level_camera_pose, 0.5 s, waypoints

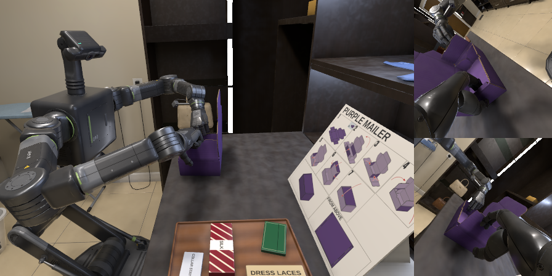R -66 369 757, 26 85 46, 9 -50 86, 53, tips 15 13 125, 24 81 125, 7 81 125, -10 41 66, -21 39 60. L -45 446 1032, 20 98 -5, 9 3 100, 4, tips 15 -38 124, 23 -57 124, 6 -57 124, -10 -43 56, -22 -42 51. Base. Camera 484, -2 39 92, 100 4 0
R483592439526585546509450586053t500500500i500500500m500500500r500500500l500500500 L489612508520598495509503600004t500500500i500500500m500500500r500500500l500500500 B500500500

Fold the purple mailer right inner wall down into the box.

R484592441526585546509450586053m499500500 L489612508520598495509503600000t502485494i499507497m499511494l501500500
